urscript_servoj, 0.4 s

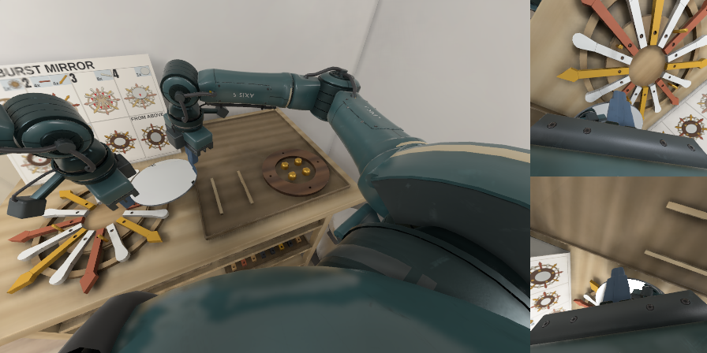R joints 90 36 -82 101 -100 87 140, 510 -117 875, 25 9 -96, -93 -24 -27, 0. L joints 125 16 -123 104 -77 63 5, 460 53 873, 25 5 -97, 93 27 26, 0. Torso joints 259. Base. Head -37 46. Camera 94 -49 1188, 55 -42 -72, -61 -80 0
servoj([1.5676, 0.6328, -1.4349, 1.7622, -1.7419, 1.5102, 2.4356]) # right
rq_move(255) # right
servoj([2.1761, 0.2721, -2.1390, 1.8217, -1.3363, 1.1038, 0.0913]) # left
rq_move(255) # left
set_torso([0.259])
set_base([0.000, 0.000, 0.0000])
set_head([-0.6502, 0.7990])

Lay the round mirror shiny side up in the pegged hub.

servoj([1.5627, 0.6014, -1.4291, 1.7481, -1.7382, 1.4859, 2.4459]) # right
servoj([2.1718, 0.2894, -2.1388, 1.8124, -1.3432, 1.0744, 0.0598]) # left
rq_move(254) # left
